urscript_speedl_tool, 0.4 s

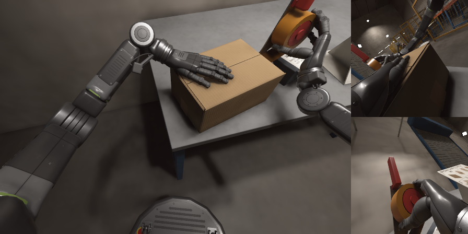R 350 278 474, -45 -2 89, 70 -63 34, 96, tips 10 -9 123, 22 112 120, 4 110 125, -14 106 121, -36 91 109. L 67 391 356, 43 89 -14, -84 45 29, 30, tips 56 -104 75, 27 -143 96, 4 -154 102, -18 -145 97, -40 -123 85. Base. Head 5 47. Camera 468, -2 85 53, 100 2 0

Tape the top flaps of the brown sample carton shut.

speedl(in_tool([0.063, 0.029, 0.001, 0.01, 0.01, -0.16]), a=5) # right
rq_move(18) # right
set_thumb([0.000, 0.000, 0.000]) # right
set_index([0.000, 0.000, 0.000]) # right
set_middle([0.000, 0.000, 0.000]) # right
set_ring([0.000, 0.000, 0.000]) # right
set_little([0.000, 0.000, 0.000]) # right
speedl(in_tool([0.000, 0.000, 0.000, 0.00, 0.00, 0.00]), a=5) # left
rq_move(216) # left
set_thumb([0.000, 0.000, 0.000]) # left
set_index([0.000, 0.000, 0.000]) # left
set_middle([0.000, 0.000, 0.000]) # left
set_ring([0.000, 0.000, 0.000]) # left
set_little([0.000, 0.000, 0.000]) # left
set_base([0.000, 0.000, 0.000])
set_head([0.00, 0.00])
